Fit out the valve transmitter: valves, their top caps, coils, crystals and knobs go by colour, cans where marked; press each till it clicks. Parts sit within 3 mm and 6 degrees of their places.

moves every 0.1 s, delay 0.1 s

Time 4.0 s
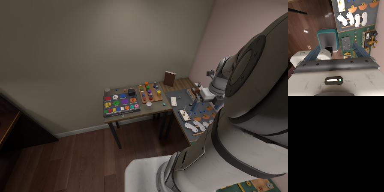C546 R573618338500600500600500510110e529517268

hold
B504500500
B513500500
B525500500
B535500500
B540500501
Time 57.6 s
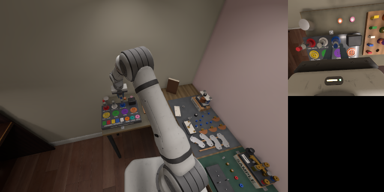C546 R453669409496598517597500522024e491554337

R539494503497500500500
R547499504497500500511
R551503504497500499500
R552506503497500499505
R552508503497500499500
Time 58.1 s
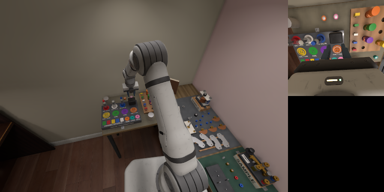C546 R476668410497599512597500522039e502549337

R552508503497500499505
R551508504497500499500
R551508504497500499505
R551509503497500499500
R551510503497500498500
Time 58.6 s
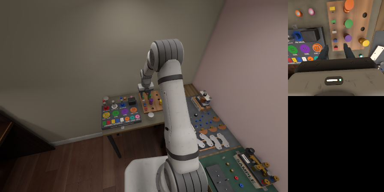C546 R506673412498600506597501523050e518550343

R551511504497501498500
R550512504497501499500
R546514503497500499500
R540516502498500499500
R527516502
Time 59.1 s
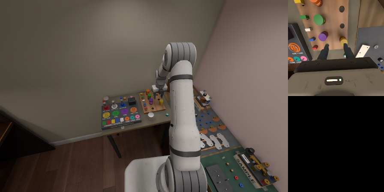C546 R532680414500600500598500522050e531555348

R514514501
R505508501
hold
hold
hold
R500510500
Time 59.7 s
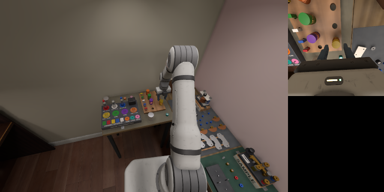C546 R535684414500600500598500522050e533557350

R500520500500500500490
R500523500
R500518500
R500510500500500500500
hold
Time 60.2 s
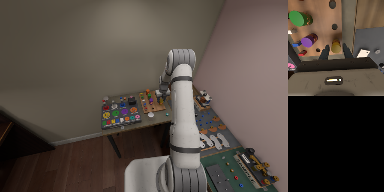C546 R535693414500600500598500522040e533563354

hold
R500499499500500500479
hold
hold
hold
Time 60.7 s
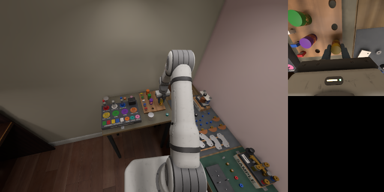C546 R535694414500600500598500522030e533563354

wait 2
R500488500
R499476499
R492466497
R482463495
R469468492
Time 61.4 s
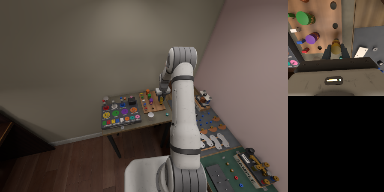C546 R533683413500600500598500522030e531555348

R459476488
R452485486
R450492486
R450498486
R449501486
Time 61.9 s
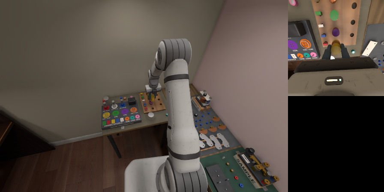C546 R510673407500600500598500522030e518549342

R449501485
R449501485
R450502486
R449502486
R449502486
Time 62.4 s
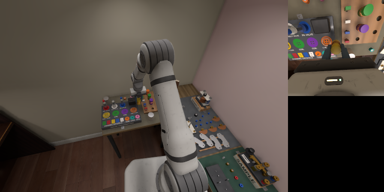C546 R482675399500600500598500522030e503549338

R449502486
R450502485
R450502485
R450502485
R449503486500499500500
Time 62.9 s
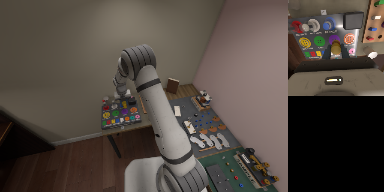C546 R455676392500600500598500522030e488553334

R449504486
R450505486
R454508487
R460512489
R472513492
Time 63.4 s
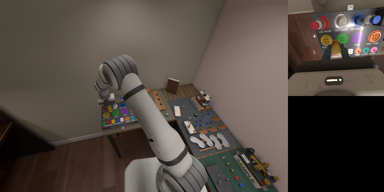C546 R429679385501600500597499523030e474562331

R484512495
R494507498
hold
hold
hold
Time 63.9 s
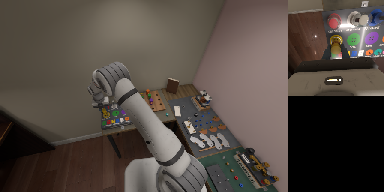C546 R422683383500600500597500523030e471565331

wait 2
R500502500
R500504501
R500505501
R500505500
R500505500
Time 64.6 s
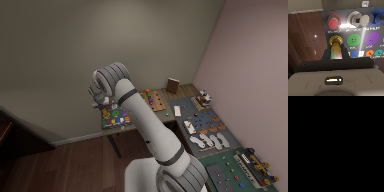C546 R422685383500600500597500523030e471566332

R500505500
R500505500
R500505500
R500505499
R501505499
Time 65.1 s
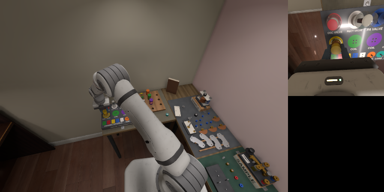C546 R422688383500600500597500523030e470568333

R501506499
R501509499
R501510499500500500500
R501512499
R501515499
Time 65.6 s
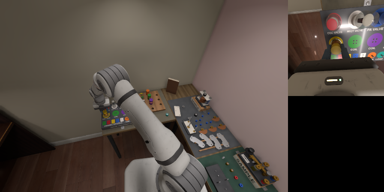C546 R422688384500600500597500522030e470568333

R501517498
R501519498
R501521498
R501522498
hold
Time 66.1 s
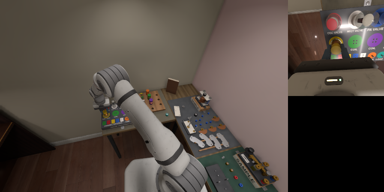C546 R422689384499600501597500522030e469568334

hold
R501511499499500499507
R500503500499500499510
R500501500
R500495500
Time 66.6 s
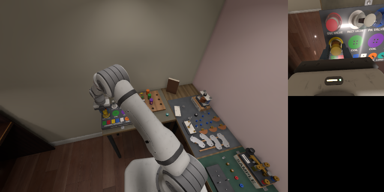C546 R423689383500600500597500522040e470568333

hold
hold
hold
hold
R500489500
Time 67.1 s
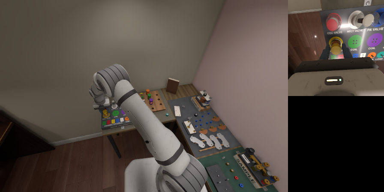C546 R422688383500600500597500522040e470568333

R501478500
R507475502
R515479505
R529485511
R541489515500500500503
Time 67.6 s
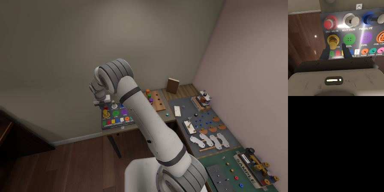C546 R427679385500600500597500523040e474562331

R548494518
R550497519500500500505
R552500519
R552500519
R551501519
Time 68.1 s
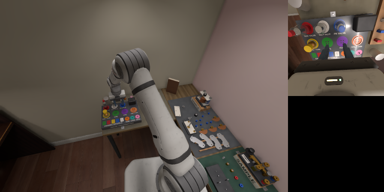C546 R456676396500600500597500523045e491554337

R551502519500500500503
R551502519
R551501519
R551501519500501499500
R551502519
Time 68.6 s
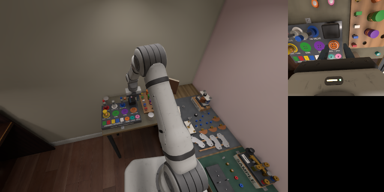C546 R481677405499600500597501523048e502553342

R551503519
R550505519
R547508518
R542511515
R529512510
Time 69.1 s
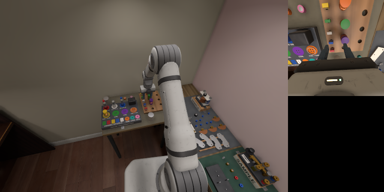C546 R509681415500600500598500522048e519557349

R516512506
R506508503
hold
hold
hold
R500510499
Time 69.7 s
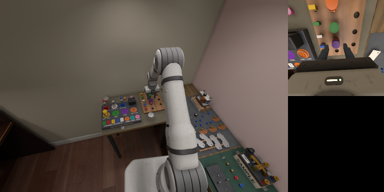C546 R514684417500600500598500522048e521560351

R500520499500500500491
R500523500
R500518500
R500510500
hold
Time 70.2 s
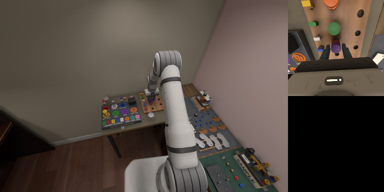C546 R514693416500600500598500522039e521565355

R500500500
R500500500500500500480
hold
hold
hold
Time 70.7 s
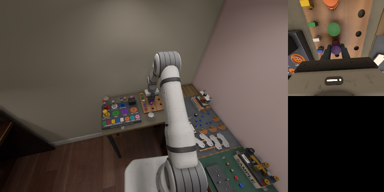C546 R514694417500600500598500522030e521565355

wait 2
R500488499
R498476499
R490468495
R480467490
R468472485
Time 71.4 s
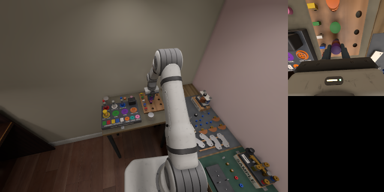C546 R511684415500600500598500522030e519557349

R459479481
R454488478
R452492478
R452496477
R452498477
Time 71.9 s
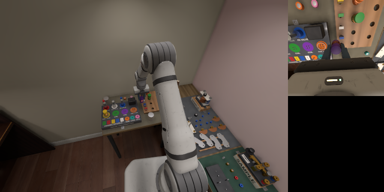C546 R488675405500600500598500522032e506551341

R452502477
R453504478
R457510480
R463514483
R476517489
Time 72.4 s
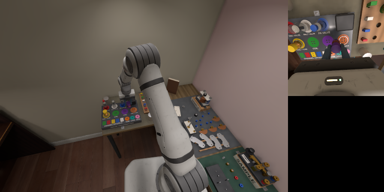C546 R463678394500600500598500522030e493553337

R488516494
R496509498
hold
hold
hold
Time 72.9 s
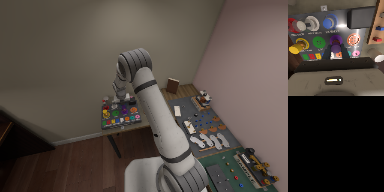C546 R458683391500600500598500522030e490556338

R501501500
R501503500
R500505500
R500505500
R500506500
R500506500
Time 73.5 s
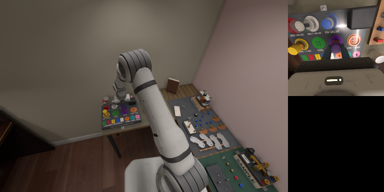C546 R458685391500600500598500522030e490557339

R500506500
R500505499
R501507499
R501509499
R501511499
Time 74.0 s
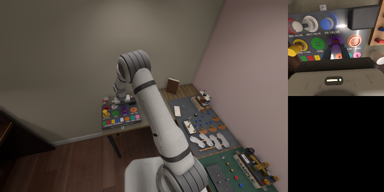C546 R458687392500600500598500522030e489558339

R501514498
R501516498
R501518498
R501520498
hold
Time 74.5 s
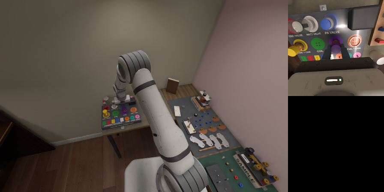C546 R458687393500600500598500522030e488558340

hold
R501510499499499499507
R500502500499499499510
R500500500
hold
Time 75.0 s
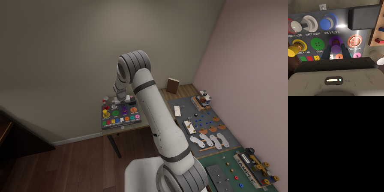C546 R459688391500600500597500522040e489558339

hold
hold
hold
hold
R500489500
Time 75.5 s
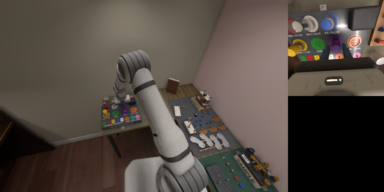C546 R458687392500600500597500523040e489558339

R502479501
R509477506
R518482513500501500503
R530488523
R539492530500500500503
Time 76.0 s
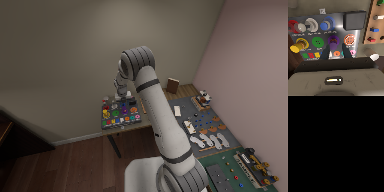C546 R464678395500600500598500522043e495553338

R543496533
R543500534500500500503
R543501534
R544502534
R544504534
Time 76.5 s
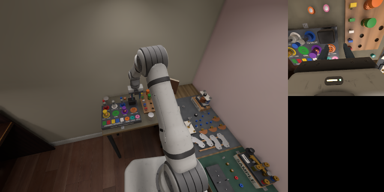C546 R487677413500600500598500522049e508557347

R543506533
R541509531
R536511528
R525513519
R514513511
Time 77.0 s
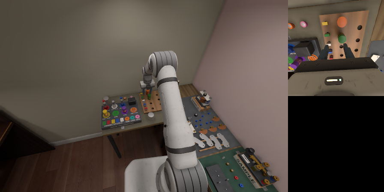C546 R508681429500600500598500522049e519568356

R505508504
R501503501
hold
hold
R500510500
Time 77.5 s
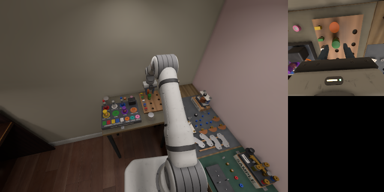C546 R511684431500600500598500522049e519569357

R500520500500500500491
R500523500
R500518500
R500510499
hold
